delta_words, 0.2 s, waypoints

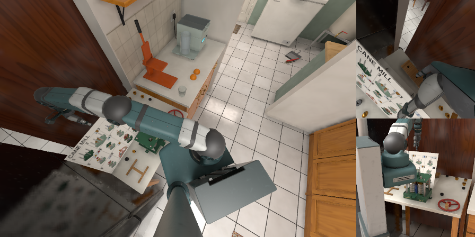R -536 634 277, 46 87 -18, -81 50 30, 67, tips 15 -9 124, 17 102 125, 6 44 78. Base. Camera 929, 0 90 44, 100 0 0

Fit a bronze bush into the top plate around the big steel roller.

R tipaway 0 open 3t500497499i498503498m500500496
